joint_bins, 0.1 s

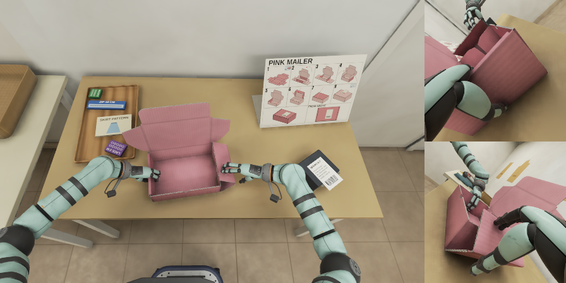R joints 29 47 -26 81 137 -67 -56, 494 -195 88, 10 53 -84, 30 79 53, 74, tips 13 -3 105, 18 84 106, 3 84 105. L joints 45 41 -50 77 117 -56 -48, 502 111 19, 4 -22 -97, -20 95 -23, 12, tips 12 -28 103, 18 -52 104, 3 -53 104. Torso joints 282. Base. Camera 178 -86 897, 49 -4 -87, -1 -100 4

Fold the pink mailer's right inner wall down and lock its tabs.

135 123 127 114 137 112 122 131 128 131 128 128 126 128 128 127 128 128 128 128 128 128 128 128 34 128 128 128 128 128 128 128 128 128 128 128 128 128
